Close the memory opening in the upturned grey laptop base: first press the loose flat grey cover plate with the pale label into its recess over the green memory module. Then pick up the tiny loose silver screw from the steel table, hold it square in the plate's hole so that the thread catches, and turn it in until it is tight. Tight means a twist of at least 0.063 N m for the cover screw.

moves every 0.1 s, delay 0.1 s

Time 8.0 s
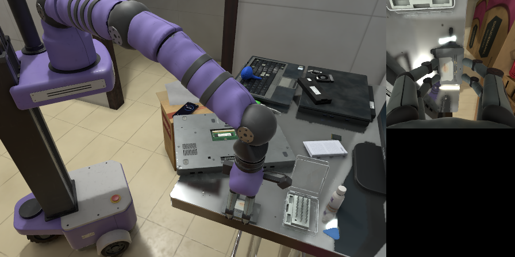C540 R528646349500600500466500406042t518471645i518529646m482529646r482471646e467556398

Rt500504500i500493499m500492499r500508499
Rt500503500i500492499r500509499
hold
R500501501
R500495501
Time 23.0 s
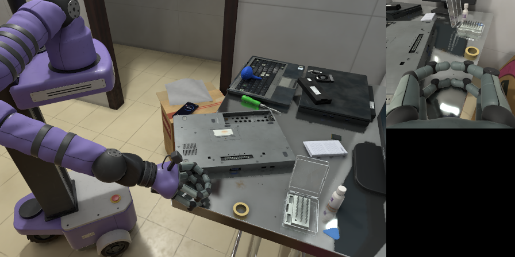C540 R508646362589545510511500401000t518492631i518507630m482508631r482492631e379583374

Rt500500498i500498498m500497497r500504497
hold
Rt500501499
hold
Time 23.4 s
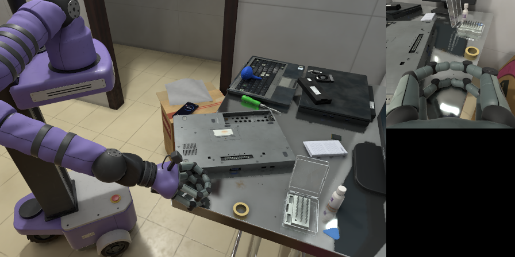C540 R508646362589545510511500401000t518492630i518506630m482508631r482493631e379583374

R500498500
R500496500
R500491500
R500484500
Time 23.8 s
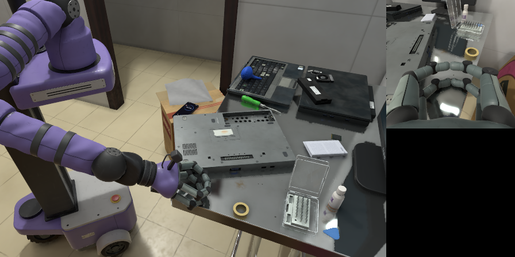C540 R508645362589545510511500401000t518492630i518506630m482508631r482493631e379583374

R501479502500500501500
R502476506
R505480516
R507490527
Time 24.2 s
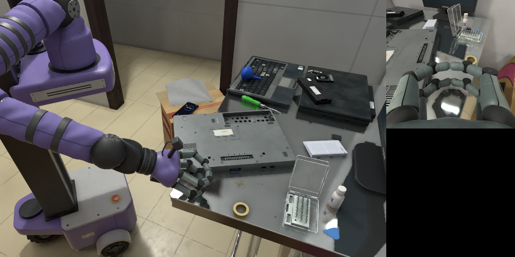C540 R509636364588546510511500401000t518492630i518506630m482508631r482493631e379574373

R509497534501500498500
R510500536
R510500536500500498500
R510500536500500498500
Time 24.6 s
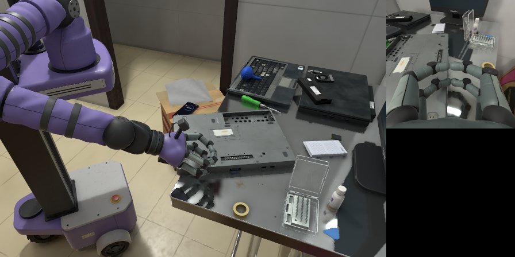C540 R513634378589544510511500401000t518492630i518506630m482508631r482493631e383569372

R510501536500500498500e516497497
R510501536500500498500e521496497
R510500536500500498500e521496497
R510500536500500498500e523500498
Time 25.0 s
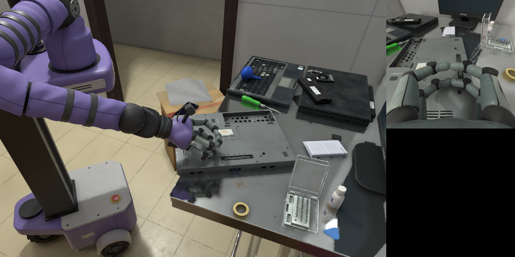C540 R517635394591541510511500401000t518492630i518506630m482508631r482493631e390567370

R509502531501499498500e521504499
R507505524e515506499
R503507515500500499500
R501506506
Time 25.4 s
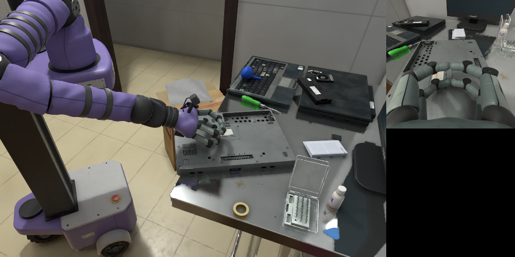C540 R521636407591539511511500401000t518492630i518506630m482508631r482493631e399568370

R501504501
hold
hold
hold
R501500499
